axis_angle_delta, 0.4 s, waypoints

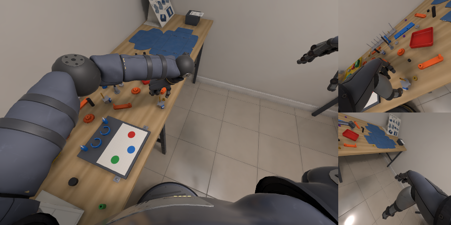R 379 -479 1128, 0 0 -100, 100 0 0, 96, tips 15 -12 123, 21 106 124, 4 106 125, -13 107 122, -28 104 102. L 565 -29 897, 0 0 -100, -46 -89 0, 32, tips 15 -14 124, 16 -79 125, 6 -43 75, -10 -40 66, -21 -39 60. Base. Camera 121 -10 1393, 55 -8 -83, -14 -99 0

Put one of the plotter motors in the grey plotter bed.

right position: 0.0 0.0 0.1; thumb: 0.0 0.0 0.0
left position: 0.0 0.0 -6.9; rotation: -0.06 -0.74 -0.67 0.6; gripper: 3.3; thumb: 0.0 0.0 0.0; middle: 0.0 0.0 0.0; ring: 0.0 0.0 0.1; little: 0.0 0.0 0.1
base: 0.0 0.0 0.0
